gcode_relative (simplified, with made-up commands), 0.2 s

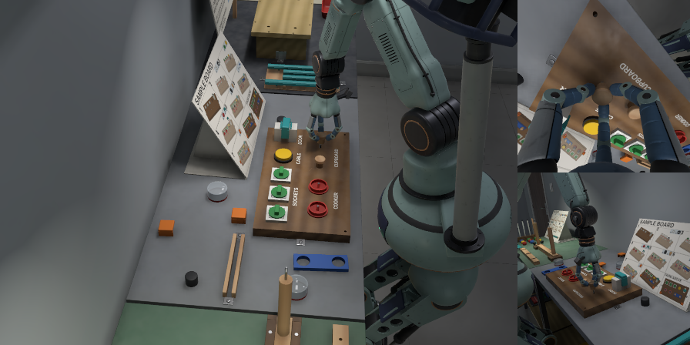R 228 -297 831, 0 0 -100, -19 98 0, 26, tips 0 -22 146, 17 9 146, -18 11 146. Base. Camera 251 1262 1982, 8 -76 -64, -99 -11 0

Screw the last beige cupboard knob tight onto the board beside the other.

G91 G1 X0.3 Y-0.3 Z-1.4 A0.0 B0.0 C0.0 S10.6
